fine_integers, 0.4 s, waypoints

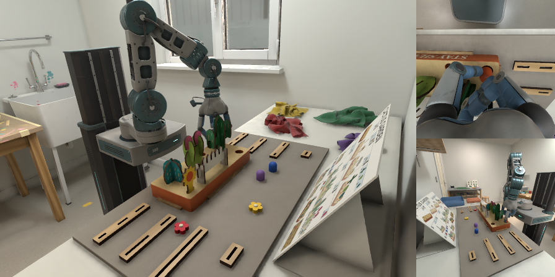R 356 141 88, 10 -9 -99, 66 75 0, 24, tips 0 -21 157, -23 0 96, 0 22 158, 17 0 125. Base. Camera 936 -580 477, -60 70 -39, 77 63 -6
35603,14139,8759,10626,28180,-675,2393,0,-2112,15682,-2254,0,9579,0,2181,15819,1651,0,12545,0,0,0

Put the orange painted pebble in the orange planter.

35586,14170,7846,10588,28137,-753,889,0,-1762,15569,-2325,0,9871,0,1581,15564,1991,0,12104,-1,0,7
